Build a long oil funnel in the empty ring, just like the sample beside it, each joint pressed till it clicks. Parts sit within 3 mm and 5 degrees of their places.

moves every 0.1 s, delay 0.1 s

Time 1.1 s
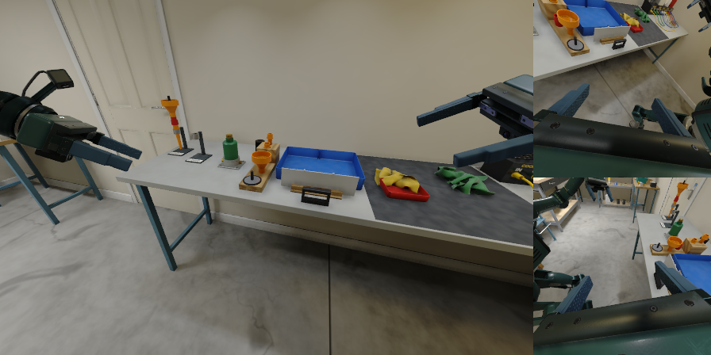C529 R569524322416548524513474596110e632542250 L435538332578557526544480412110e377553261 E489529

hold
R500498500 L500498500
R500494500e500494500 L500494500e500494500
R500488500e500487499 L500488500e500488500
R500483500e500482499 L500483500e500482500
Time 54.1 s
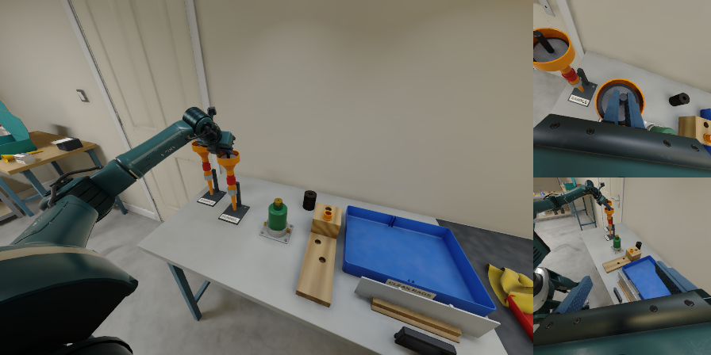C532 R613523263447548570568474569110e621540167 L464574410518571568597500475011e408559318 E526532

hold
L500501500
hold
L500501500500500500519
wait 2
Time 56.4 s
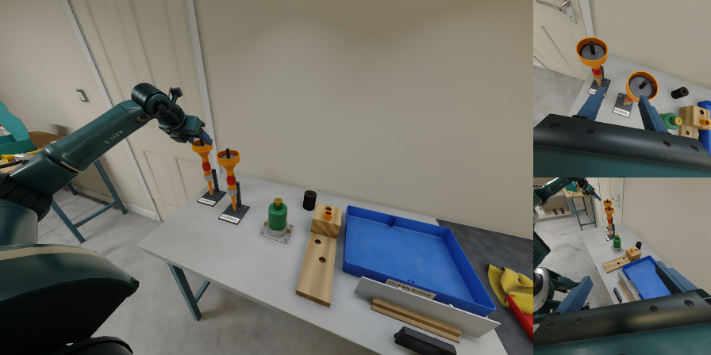C532 R613523263447548570568474569110e621540167 L445558397518571568597500474060e392550306 E526532

hold
hold
hold
hold
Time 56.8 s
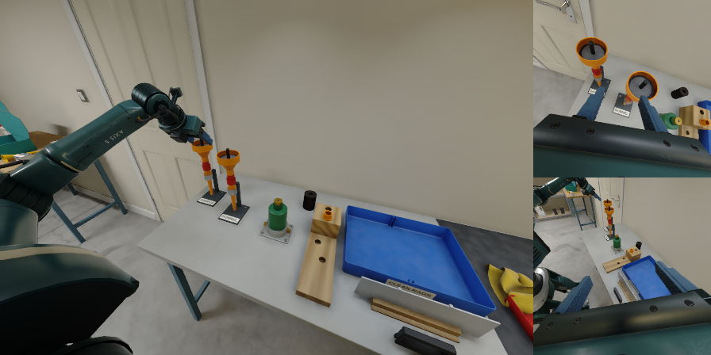C532 R613523263447548570568474569110e621540167 L445558397518571568597500474060e392550306 E526532

hold
hold
hold
hold
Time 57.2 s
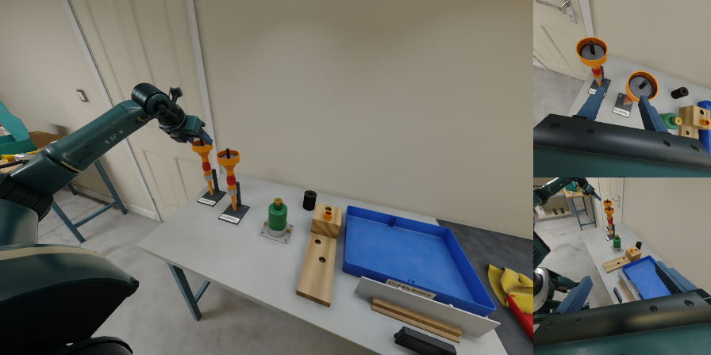C532 R613523263447548570568474569110e621540167 L445558397518571568597500474060e392550306 E526532

done
